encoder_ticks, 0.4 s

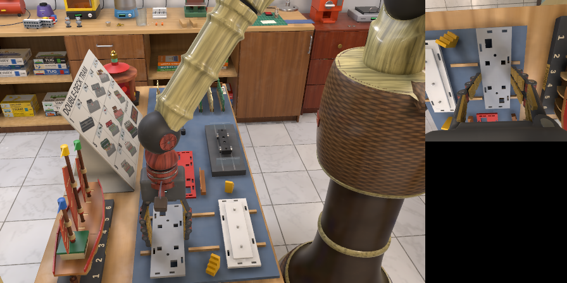R joints -42 54 28 59 0 39 116, 561 472 44, 0 0 -100, 96 26 0, 73. Torso joints 417. Base. Camera 362 1057 711, 13 -82 -56, -99 -17 1
1576,2659,2370,2717,2051,2489,3369,73,417,0,0,2048

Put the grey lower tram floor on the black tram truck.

1604,2538,2403,2820,2052,2475,3339,61,418,0,0,2048
